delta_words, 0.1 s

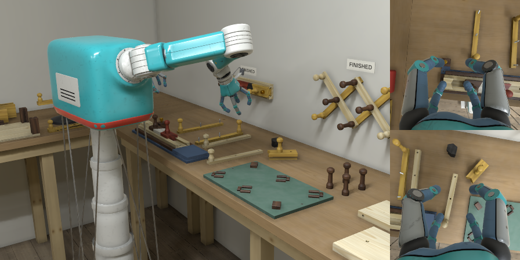R 158 454 1838, 38 88 28, -3 32 -95, 72, tips 0 -43 123, 43 0 123, 0 43 123, -43 0 123. L -192 454 2272, 39 87 30, 92 -33 -21, 55, tips 0 35 124, 35 0 123, 0 -34 123, -34 0 123. Base. Camera 1519, -1 29 96, 100 3 0

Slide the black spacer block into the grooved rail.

R right 2 away 1 tipaway 0 close 4t500503500i497500500m500497500r503500500 L right 0 open 1i500500500m500500500r500500500 B500500500
